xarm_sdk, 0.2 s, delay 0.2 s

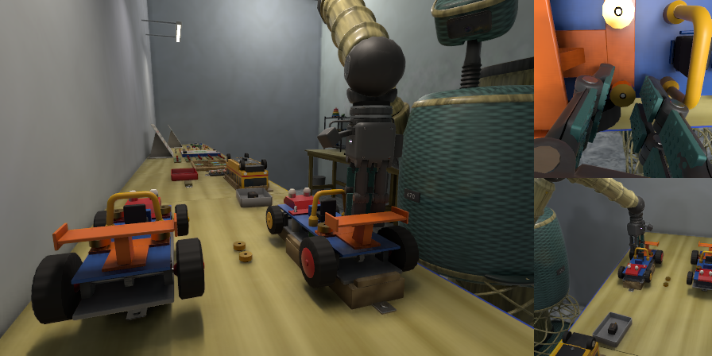R 502 259 103, 1 0 -100, -24 -97 0, 29. Camera 758 681 246, -21 -96 -18, -98 21 0
arm.set_servo_cartesian([502.4, 259.1, 103.3, 180.0, -0.5, -13.7])
arm.set_gripper_position(221)

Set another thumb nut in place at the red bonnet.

arm.set_servo_cartesian([503.0, 259.0, 145.4, 179.9, -0.5, -12.2])
